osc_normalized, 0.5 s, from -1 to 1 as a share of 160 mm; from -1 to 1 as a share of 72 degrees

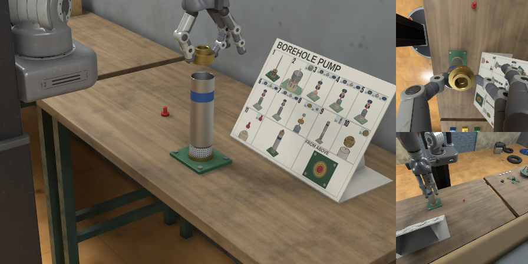R 418 -147 284, 0 1 -100, 100 -3 0, 53, tips 0 -40 176, 30 95 175, 0 37 178, -30 99 175. Base. Camera -523 -1358 806, 55 71 -44, 80 -60 2

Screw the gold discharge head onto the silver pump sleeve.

[-0.145, -0.191, -0.020, -0.005, -0.001, 0.107, 0.49, 0.000, 0.000, 0.000, 0.000, 0.000, 0.000, 0.000, 0.000, 0.000, 0.000, 0.000, 0.000, 0.000, 0.000, 0.000]
